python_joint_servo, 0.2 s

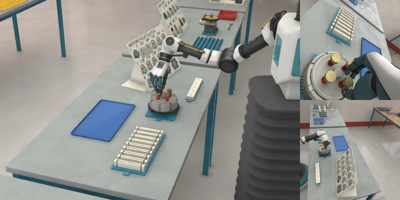R joints 35 27 70 57 -93 -66, 532 -347 124, 0 -1 -100, 45 89 -1, 25, tips 15 27 124, 24 67 125, 6 67 125, -10 40 66, -21 39 60. Torso joints 449. Base. Camera 482 1543 1054, 5 -88 -47, -100 -6 1
arm.servo_j([0.602, 0.469, 1.229, 1.001, -1.621, -1.154])
arm.gripper.move(0.025)
arm.move_thumb(0.015, 0.027, 0.124)
arm.move_index(0.024, 0.067, 0.125)
arm.move_middle(0.006, 0.067, 0.125)
arm.move_ring(-0.010, 0.040, 0.066)
arm.move_little(-0.021, 0.039, 0.060)
torso.move(0.449)
base.move(0.000, 0.000, 0.000)

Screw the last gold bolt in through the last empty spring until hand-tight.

arm.servo_j([0.780, 0.420, 0.958, 0.952, -1.793, -1.538])
arm.move_index(0.024, 0.068, 0.125)
arm.move_middle(0.006, 0.067, 0.126)
